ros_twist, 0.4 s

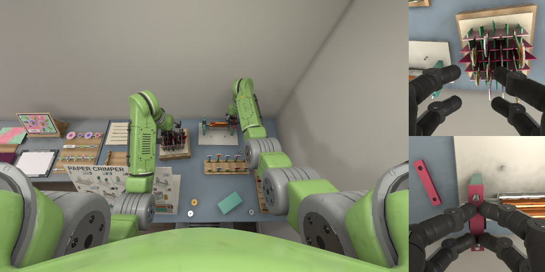R 607 -163 115, 1 -1 -100, 2 100 -1, 1, tips 18 -7 145, 18 10 145, -18 10 146, -18 -10 145. L 470 149 242, 20 -14 -97, 5 99 -13, 32, tips 18 23 146, 18 -24 147, -18 -24 147, -18 24 146. Base. Head 0 62. Camera 98 0 895, 47 0 -88, 0 -100 0

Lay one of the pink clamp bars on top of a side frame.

right_twist: {linear: {x: 0.000, y: 0.000, z: 0.000}, angular: {x: 0.00, y: 0.00, z: 0.00}}
right_gripper: {position: 0.011}
right_thumb: {thumb_x: 0.000, thumb_y: -0.049, thumb_z: 0.012}
right_index: {index_x: 0.000, index_y: 0.056, index_z: 0.019}
right_middle: {middle_x: 0.000, middle_y: 0.060, middle_z: 0.019}
right_ring: {ring_x: 0.000, ring_y: -0.059, ring_z: 0.019}
left_twist: {linear: {x: 0.000, y: 0.000, z: 0.000}, angular: {x: 0.00, y: 0.00, z: 0.00}}
left_gripper: {position: 0.032}
left_thumb: {thumb_x: 0.000, thumb_y: 0.000, thumb_z: 0.000}
left_index: {index_x: 0.000, index_y: 0.000, index_z: 0.000}
left_middle: {middle_x: 0.000, middle_y: 0.000, middle_z: 0.000}
left_ring: {ring_x: 0.000, ring_y: 0.000, ring_z: 0.000}
cmd_vel: {linear: {x: 0.000, y: 0.000}, angular: {z: 0.000}}
head: {pan: 0.00, tilt: 0.00}
